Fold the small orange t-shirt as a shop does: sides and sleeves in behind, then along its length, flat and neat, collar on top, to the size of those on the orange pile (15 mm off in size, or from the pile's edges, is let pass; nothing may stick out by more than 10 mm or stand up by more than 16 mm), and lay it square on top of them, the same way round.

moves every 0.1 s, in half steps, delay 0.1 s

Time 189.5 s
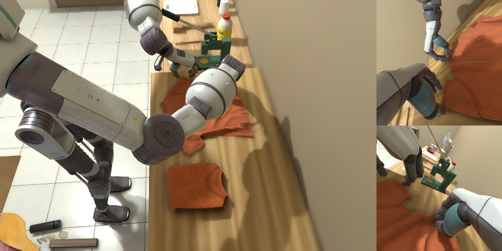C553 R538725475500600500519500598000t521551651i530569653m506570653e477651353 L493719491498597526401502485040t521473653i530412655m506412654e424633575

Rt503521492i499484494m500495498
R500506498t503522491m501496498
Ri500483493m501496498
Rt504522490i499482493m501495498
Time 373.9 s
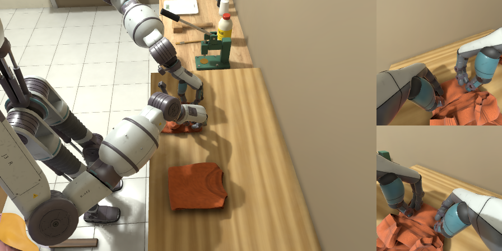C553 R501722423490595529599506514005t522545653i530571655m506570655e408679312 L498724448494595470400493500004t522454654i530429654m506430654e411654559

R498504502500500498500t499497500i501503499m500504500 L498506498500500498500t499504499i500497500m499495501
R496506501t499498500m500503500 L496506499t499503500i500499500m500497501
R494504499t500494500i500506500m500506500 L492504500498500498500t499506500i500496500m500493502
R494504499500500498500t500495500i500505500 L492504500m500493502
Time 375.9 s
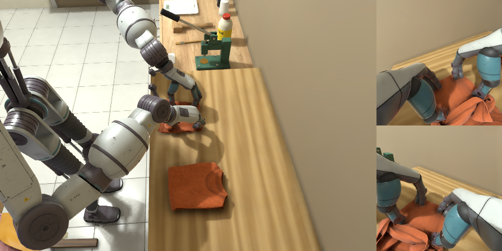C553 R495723423494596529599502514062t522516653i530599654m506597654e402680310 L492724447498596471400498500056t521481653i530406654m506402654e406655561

R496506499t500499500i500502500m499507501 L496506499t500503501i500495500m499500500
R496506499t500505500i500499500m500502501 L494506501500500500500i500496500
R496506499t500505501 L494506501t500506500i500495500m500497500
R496506499t500505500i500497500m500499500 L494506501t499504500i500499500m500498501
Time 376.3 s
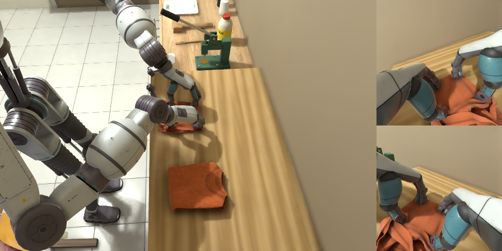C553 R494723423495596529599501514071t522511653i530603654m506603654e401680309 L492724447498596471400498500057t522480653i530403654m506402654e405655561

R494506499t500502500i500499500m500499500 L494506501t499508500i500496500m500495501
R494506499t500499500i500501500m499500500 L494506501t499509500i500495500m500494501
R496506499t500497500i500502500 Li500496500m500494501
Ri500502500m499501501 Lt500508500i500497500m500494501
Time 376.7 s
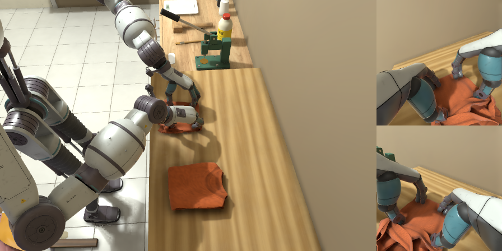C553 R493723423495596529599501514066t522516653i530601654m506603654e400680309 L490724447499596471400499500066t521485653i530399654m506399654e404656562

Lm499495501
Rt500498500i499502500 Lm499495501
Lt500507499m499494501
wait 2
Lt500507500
Rt499498501i500500501 Li499499500
hold
Rm499500501 Lm499493501
Rt500498500i501502500 Lm499493502
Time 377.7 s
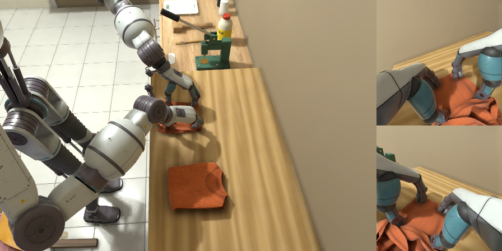C553 R493723423495596529599501514071t521512654i529603655m506603654e400680309 L490724447499596471400499500070t521487653i529396654m506398654e404656562

Rt501503499i500499499m500499500
Rt501509499i500495499m500497500 Li501500501
Rt501514499i500491500m500495500
Rt500510499i500493500m500494500 Lm499493501
Rt500504500i500495500m500494500 Lt500507501
Rm500495500 Li500500499m499492501
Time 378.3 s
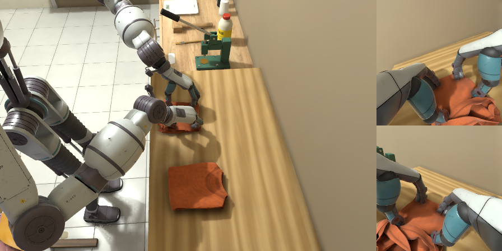C553 R493723423495596529599501514053t522524653i530596655m506599654e400680309 L490724447499596471400499500070t521487653i530397655m506397655e404656562

hold
Rm500497501 Lt500502500i500499500m500497501
Rt500499500i500499500 Lt500496499i500501500m500501500
Lt501491499i500505500m500503500
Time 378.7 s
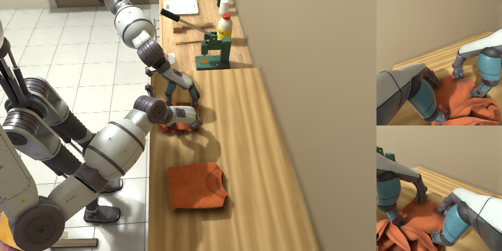C553 R493723423495596529599501514050t522524653i530595655m506595654e400680309 L490724447499596471400499500070t521487654i530397655m506398655e404656562

Lt501492499i500506499m500504499
Li500505500m500505500
Lt500499500
L498506500m500504501
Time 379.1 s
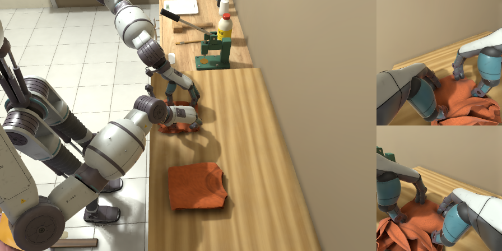C553 R493723423495596529599501514050t522523653i530594655m506594654e400680309 L490724447499596471400499500056t522478653i530402654m506402653e404656562

Li500501500
Rt500499500
hold
L498506500t499501500
R496506501t500496500i500504500m499503500 L496504499498498502500t499504500i500498500m499498500
R494506501t500498500i500502500m499502500 L492504499t499503500i500499500
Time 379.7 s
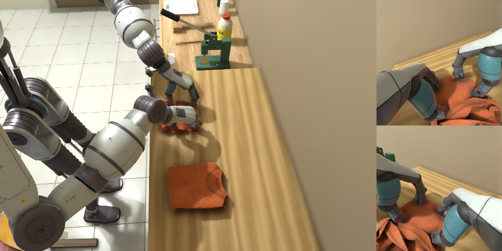C553 R493723423495596529599501514051t522522653i530594655m506594654e400680309 L490724447499596471400499500054t522479653i530403655m506405654e404656562

R492506500t500494500i500505500m500506500 L492504499t500506500i500495500m500494500
R492506500t500498500i500502500m500503501 L492504499t500503500i500499500m500498500
R492506500t500495500i500505500m500505501 L492504499t500506500i500496500m500495501
R494506501t500498500i500503500m500503501 L494504499500500500500i500499500m500497501
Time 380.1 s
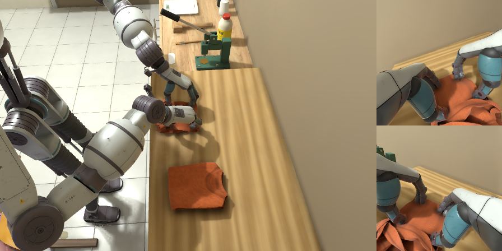C553 R492723423495596529599501514059t521518653i530598655m506598654e399680309 L489724447499595470400499499062t521482653i530400655m506401654e403656562

R494506501t500495500i500506500m499506501 L494504501t500508500i500496500m500493501
R492506500t500498500i500503500m499504501 L494504501t500506501i500499500m500496501
R492506500500500500500t500495500i500506500m499507501 L494506501t500509500i500496500m500493501
R494506499t500498500i500503500m500504500 L494506499t500507500i500499500m499495501
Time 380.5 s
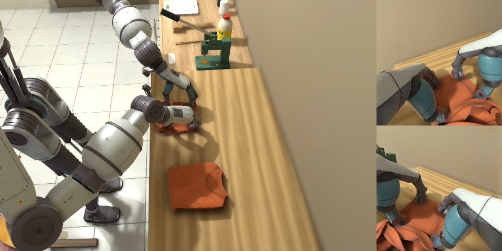C553 R490723422495596529599501513068t521514653i530603655m506603654e398680308 L488724447500595470400500499068t521485653i530397655m506397654e402656562

R494506499t500494500i500505500m500507500 L492506499500500500500t500511500i500495500m499491501
R494506499i500502500m500504501 L492506500t500509500i500498500m499494501
R494506499t500491500i500505500m500507501 L492506500t500513499i500494500m500490500
R494506499t500493500i500503500m500505501 L492506500t500511499i500498500m500492500
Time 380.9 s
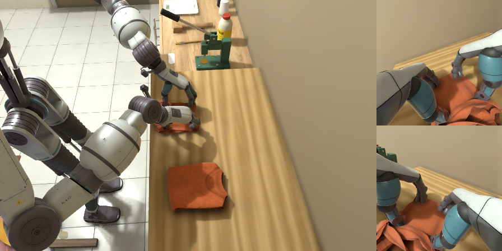C553 R489723422496596529599500513075t521512653i530608655m506607654e397680308 L487724447501596470400501499073t521488654i530394655m506395655e401657563

R492506500t500490500i500506500m500508500 L492506500t500515499i500496500m499489500
R492506500i500503500m499506501 L492506500i500498500m499491500
R492506499t501488499i500506499m499510500 L492506500t500518499i500494500m499488501
R494506499500500500500t501489499i500503499m499508500 L492504500i500496500m500491501
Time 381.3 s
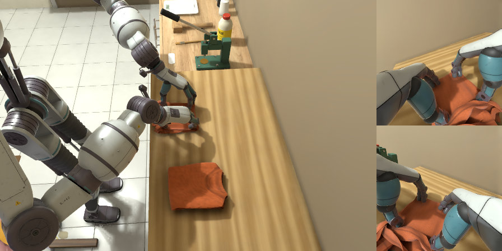C553 R488723422496596529599500513082t521508653i530612655m506610654e396680308 L485724447501595470400501499081t522492653i530391655m506389654e400657563

R494508499t501485499i500507499m499512500 L492506500t499520497i500492499m500488500
R494506499i500503500m499509500 L492506500500500500500
R494504497t500484498i500506500m499513500 L492506500t499522496i500488499m499486499
R494504497t500493499i500508500m500514500 Lt500525495i500484499m499484499
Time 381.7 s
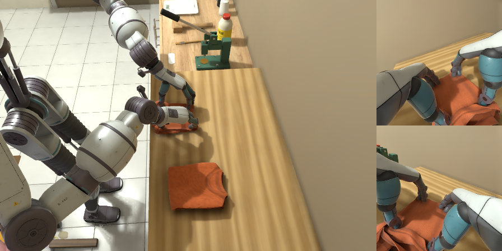C553 R486723422497596529599499514100t522497653i530618654m506617654e395680307 L484724447502595470400501499089t522496654i530389655m506384654e399657563

Rt500497500i500511499m500516499 Lt500528494i500482499m499481499
Rt500497500i500510498m499517498 L498506502t500533490i500477495m499478498
Rt500496500m499514498 Lt500512496i500490497m500485498
Ri500501500 Lt500494503i501500500m500492499
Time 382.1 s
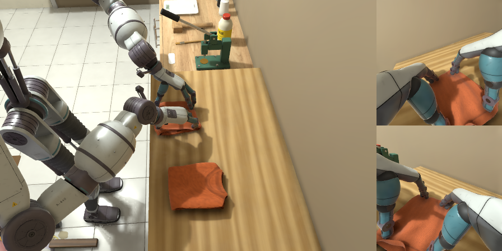C553 R486723422497596529599499514119t522489652i530630653m506634653e394680307 L483724447501595470400501499119t522524648i530369653m505364653e399657563

Ri500499501m500503500 Lt499487505i500502500m501506501
Ri500498501m500498501 Lt500489504m501512502
Rm500496501 Li500499500m500511502
Rm500494501 Lt500498501m500506501
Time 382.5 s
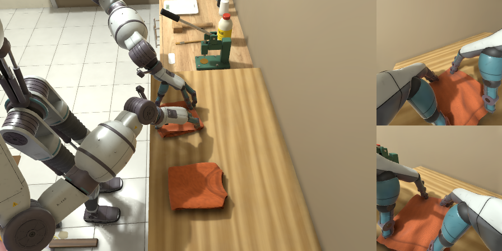C553 R486723422497596529599499513119t522486652i530631653m506641653e394680307 L483724447501595470400501499119t521516651i530374655m506364653e399657563

Rm500493501
Rm500493501 Lm500502500
Rm500493501
Rm500494501
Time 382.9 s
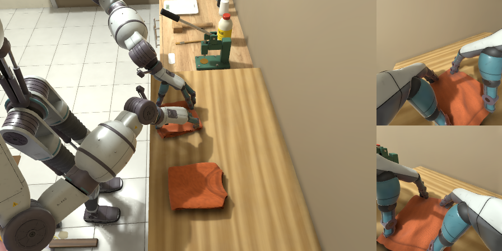C553 R486723422497596529599499513119t522486652i530630653m506635654e394680307 L483724447501595470400501499119t521514652i530370654m506369654e399657563

Rm500495501 Lm500501501
Rm500496501
Rm500496501
Lm500501500
hold
hold
Rm499497501
hold
hold
Lm501500500
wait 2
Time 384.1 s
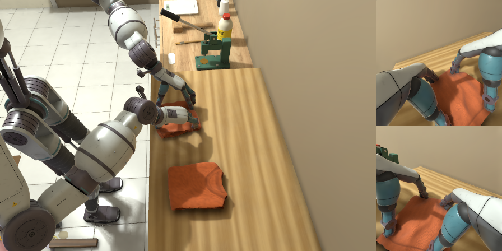C553 R486723422497596529599499514119t522486652i530630653m506630655e394680307 L483724447501595470400501499119t521514652i530370654m506370655e399657563

hold
Lm500500499
hold
Rm500498500 Lm499500500
hold
hold
hold
hold
Rm499498501
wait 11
Rm500498500
hold
hold
hold
hold
hold
hold
hold
R500498500t500503501i500497501m499495500 L500496500t500498501i500503501m500503500
R500490500m499494500 L500492500t500496501i500505501m500502500
R500486500 L500488500t500489503i500510503m500504501
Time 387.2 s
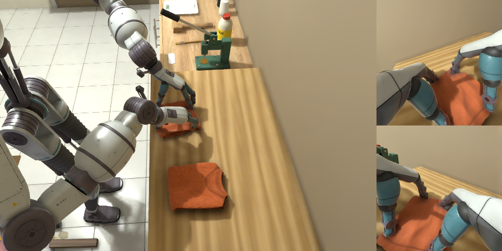C553 R486723422497596529599499513119t522487652i530628654m506628654e394680307 L483724447501595470400501499119t522513652i530372654m506371654e399657563

R500484500t500504501i500496501m500497501 L500488500t500480504i500514503m500508501
R500484502500498500500t500507500i500493500m501496500 L500488500500498500500t500472504i500519502m500511500
R502484502500496500500t500509500i500490500m501494500 L500488500500496500500t500474502i499517501m500510500
R502486500500492500500t499510500i500490500m500491500 L500488498500494500500t501480500i500512499m500508500
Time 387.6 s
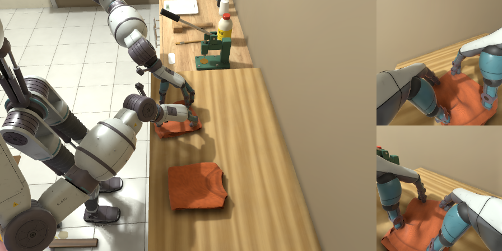C553 R486719422497596529599499514106t522495653i530621655m506622655e395680306 L483721447501595470400501498081t522488657i530392657m506381655e399656564

R502488498500490500500t499510500i500491500m500490500 L500486500502490498500t501487498i500509499m500507500
R506488499500488498500t500510500m500490500 L500486500502488498500t501492498i500506499m500506500
R510488500500486498500t500505500i500495500m500495500 L498486500502486498500t501487494i500513496m500513498
R514492501500486498500t500504500i500495500m500495500 L498488500502486498500t499506498i500504498m500518500
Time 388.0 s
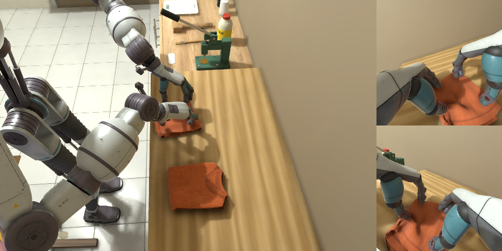C553 R486717422495596529598498521085t521506653i530611655m506611654e398677304 L483718447504596471400502492055t523471655i529403656m506389655e399658563

R516496501500486498500t500505500m500498500 L500492500502486498500t498513499i500497499m500510500
R514498501500490498500t500499500i500499500m500499500 L500498502502490498500t498518501i500490501m500500501
R508500500t500501500i500499500m500498500 Lt499514500i500489500m500492500
Rt500510500i500493500m500496500 L500502500t500510500i500491500m500492500
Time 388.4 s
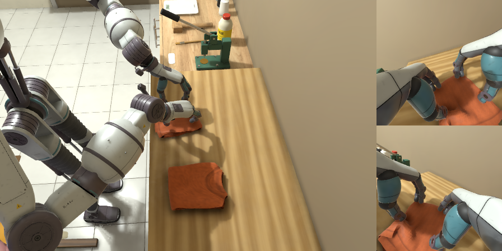C553 R490716422494596528595497531077t521509653i530606655m506607655e403674302 L483717448508596473402503482060t521482653i529402655m506401655e398661560

R500498500500500500500t500499500i500499500m500499500
Rt500499500m500499500
Rt500496500m500501500 Li500499500m500499500
L500500500
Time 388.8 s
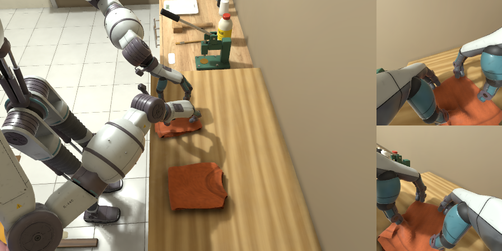C553 R490715422494596528595497531073t521511653i530604655m506605655e403674302 L483717448508596473402503482074t521489653i529395655m506395655e398661560

R502506500500498500500 L500506500
R508532501500494498500 L500532500500494498500
R512550502498492498500 L500552500500490498500
R508538501500494498500 L500540498
R504512501 L500514498
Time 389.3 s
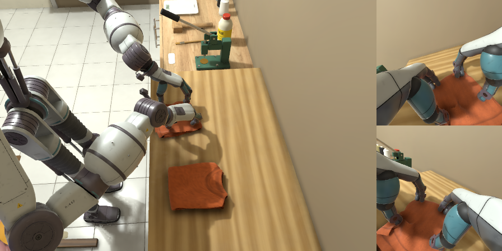C553 R491722422494596527594497534074t521511653i530605655m506606655e403674303 L483723448509596474402504479075t521490653i530395655m506394655e396664558

R500506500 L500504500
R498504502i500501500
R496502499500502500500t500499500 L498504500500502500500
R492504499 L496504499
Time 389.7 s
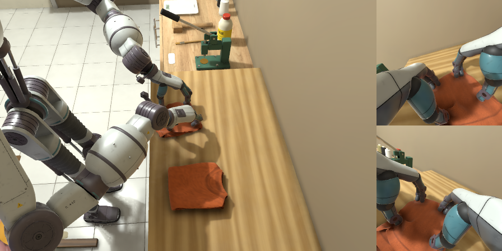C553 R492723422495596528593495535074t521511653i530605655m506606654e403675303 L483724447510596474403504478075t521490653i530395655m506394654e396665557

R490504500500504502500 L494504501500504500500
R486504499500506502500 L492504500500506500500t500501500
R484504499500506502500t500499499 L490504500500506500500
R482504499498506500500 L490504500500506500500
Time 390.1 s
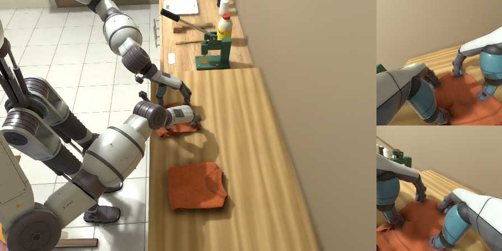C553 R490723422495596528594495532075t521510653i530606655m506606654e400676303 L482724447510596474402505481074t522489653i530395655m506394654e395664558

R482504501498506500500 L490504500500506500500t499502500
R480504500500508502500 L490504500500508502500
R480502498500508502500m499499500 L488504500500508502500
R480504498500508502500 L487504502500508500500
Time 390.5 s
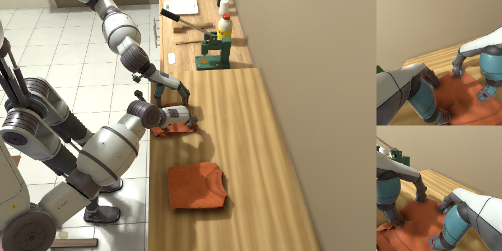C553 R486723422497596528596495528076t521510653i530606655m506607654e396677303 L480724447508596473401505486075t522489653i530395655m506394654e394663560

R480504498500508502500t500500501i499499500 L486504501500508500500
R480504498500508502500m500498500 L488504500500508500500
R480504500500508502500 L488504500500508500500t498502500
R480504500500508502500 L488506500500508500500
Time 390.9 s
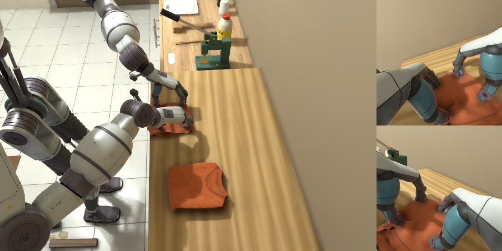C553 R482723422498596528597495522076t521510653i529606655m505606654e392679304 L478724447507596473401505491075t522489653i530395655m506394654e393661562

R482504499500506502500i500499500 L488506500500506500500
R482504499500506502500i501500500 L490504500500506502500
R484504499500506502500 L490504500500506502500
R486504499498506500500m500498501 L492506500500506500500m500501500
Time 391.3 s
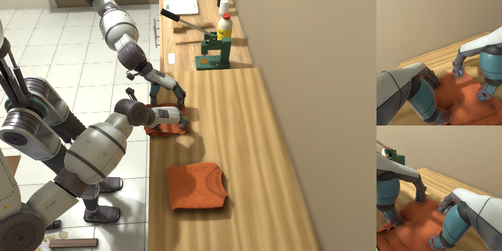C553 R479723421500596528598495517075t521510653i529605655m506606654e387681305 L475724447506596472400505496075t522490653i530395655m506394654e392660564

R488506500 L492504500
R490506500500504502500t500499500 L494504501500504500500
hold
hold
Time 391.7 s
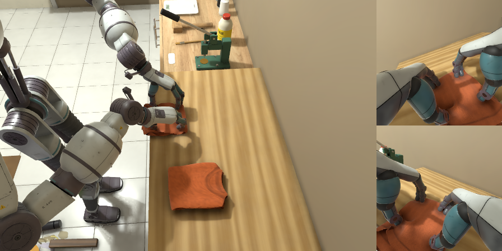C553 R476723421501596528599495514075t521510653i530606655m506606655e384682306 L474724447505596472400505499075t521490653i530395655m506394654e392659565

hold
R498504500t500498500m500499500 Li500499500
R496494499i500501500m500501500 L498494500t498503499i500498500m500499500
R496486499t500497499i500502500 L498484500
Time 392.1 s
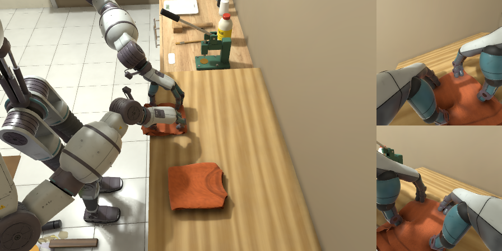C553 R476723421501596528599495514075t521510653i530606655m506606655e384682306 L474724447504596472400505500076t521490653i530394655m506394654e392659565

R498478502m499501500 L498478500
R496476501t501500500 L496476499t501500500m500499500
R492476499500500498500t500501501m500501500 L494476501500500498500
R490476498501500496500 L490476500501500496500t501499501
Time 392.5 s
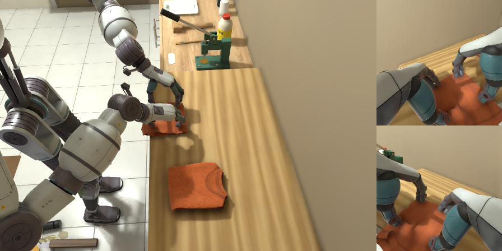C553 R475718421501596528599495514079t522508653i530607655m505607655e385682306 L473719447505596472400505500079t520493653i530393655m506393654e392658566

R484476499500500492500t500501500 L482476499501500492500
R478474500501498486500i500498500m500498500 L476474496503502486500t501496500i500502500m500502500
R469476500499498482500t500504500i500495500m500494500 L468476496503502482500t501493500i500505500m500505500e474500507
R464478499500500478500t500507500i500491500m500491500 L462480497504500478500t500490500i500509500m500508500e466504508
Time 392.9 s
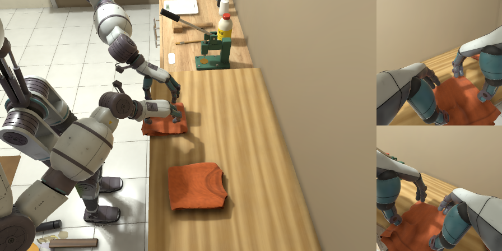C553 R472713421509596528598487514076t522509653i530606655m506606655e381681304 L469714447512596474401513501076t521490653i530394655m506394654e389657567

R460482497500500476500t500510500i500490500m500490500 L460484499503500474500t500490500i500510500m500510500
R458488496501498472500t500511500i500495500m500495500e432492485 L458490496503502472500t500499500i500501500m500501500
R458494496502498468500t500503500i500495500m500495500e421490487 L460496497504502470500t501489499i500507499m500503499
R458502496500498467500t500502500e407494495 L460504497504500468500t500499500i500503500m500503500
